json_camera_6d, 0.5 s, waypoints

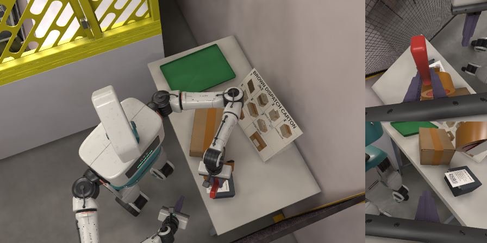R -4 376 1499, 25 -36 90, 94 30 -14, 0. L 155 276 1374, 17 54 83, -95 -13 27, 22. Base. Camera 1664, -1 -38 -92
{"right": {"position": [-0.004, 0.376, 1.499], "rotation": [0.220, -0.883, -0.414, 0.943, 0.301, -0.142], "gripper": 0.000}, "left": {"position": [0.155, 0.276, 1.374], "rotation": [-0.251, 0.833, -0.493, -0.954, -0.125, 0.273], "gripper": 0.022}, "base": [0.000, 0.000, 0.000]}

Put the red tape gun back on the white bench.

{"right": {"position": [-0.005, 0.376, 1.499], "rotation": [0.219, -0.883, -0.414, 0.943, 0.300, -0.142], "gripper": 0.000}, "left": {"position": [0.154, 0.274, 1.373], "rotation": [-0.251, 0.834, -0.491, -0.954, -0.126, 0.273], "gripper": 0.012}, "base": [0.048, 0.000, 0.000]}
